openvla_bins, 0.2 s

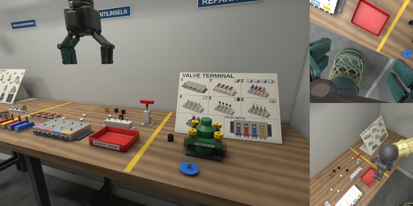R -200 -118 464, 1 96 26, 98 4 -18, 112. Base. Camera 321, -1 -96 -26

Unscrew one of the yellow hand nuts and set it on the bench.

128 128 128 128 128 128 255 128 128 121
